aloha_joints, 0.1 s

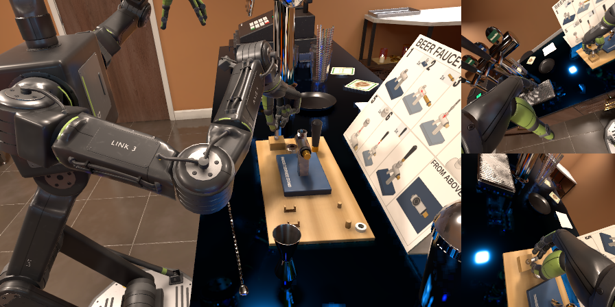R joints 72 26 -60 98 62 -78 21, 525 -27 1028, -1 0 -100, 75 67 0, 15, tips 15 31 124, 24 63 125, 7 59 126, -10 40 66, -22 39 60. L joints 117 67 -58 127 101 -110 61, 322 262 1250, 0 0 -100, -100 0 0, 96, tips 15 12 123, 21 -106 124, 4 -106 125, -13 -107 122, -28 -104 102. Torso joints 439. Base. Camera 329 -750 1406, 8 85 -53, 99 -14 -8
[2.049, 1.170, -1.016, 2.215, 1.768, -1.928, 1.065, 1.00, 0.015, 0.012, 0.123, 0.021, -0.106, 0.124, 0.004, -0.106, 0.125, -0.013, -0.107, 0.122, -0.028, -0.104, 0.102, 1.250, 0.460, -1.045, 1.708, 1.084, -1.369, 0.366, 0.16, 0.015, 0.031, 0.124, 0.024, 0.063, 0.125, 0.007, 0.059, 0.126, -0.010, 0.040, 0.066, -0.022, 0.039, 0.060, 0.439, 0.000, 0.000, 0.000]

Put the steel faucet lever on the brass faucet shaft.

[2.049, 1.170, -1.016, 2.215, 1.768, -1.928, 1.065, 1.00, 0.015, 0.012, 0.123, 0.021, -0.106, 0.124, 0.004, -0.106, 0.125, -0.013, -0.107, 0.122, -0.028, -0.104, 0.102, 1.247, 0.461, -1.046, 1.710, 1.081, -1.368, 0.368, 0.07, 0.015, 0.035, 0.124, 0.024, 0.058, 0.125, 0.007, 0.053, 0.125, -0.010, 0.040, 0.066, -0.021, 0.039, 0.060, 0.439, 0.000, 0.000, 0.000]
